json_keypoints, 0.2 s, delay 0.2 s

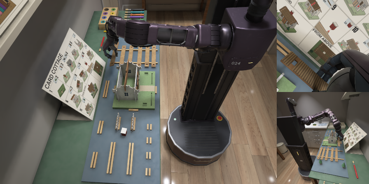R -75 -605 141, 1 31 -95, -5 -95 -31, 22, tips 13 23 104, 20 57 105, 5 57 105, -8 35 47, -18 34 43. Base. Camera 740 -430 877, -60 -4 -80, 0 100 -5
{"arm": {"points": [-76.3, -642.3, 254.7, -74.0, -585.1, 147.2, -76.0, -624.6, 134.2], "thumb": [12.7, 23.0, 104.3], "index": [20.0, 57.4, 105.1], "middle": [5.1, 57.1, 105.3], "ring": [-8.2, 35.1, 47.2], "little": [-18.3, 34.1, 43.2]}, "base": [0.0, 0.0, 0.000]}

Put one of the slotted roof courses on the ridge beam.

{"arm": {"points": [28.6, -652.1, 260.1, 30.8, -569.9, 171.6, 30.1, -591.7, 155.6], "thumb": [13.4, 33.1, 101.9], "index": [18.9, 51.7, 103.5], "middle": [4.9, 52.1, 103.7], "ring": [-8.3, 35.2, 46.9], "little": [-18.0, 34.1, 43.3]}, "base": [0.1, 0.2, 0.000]}
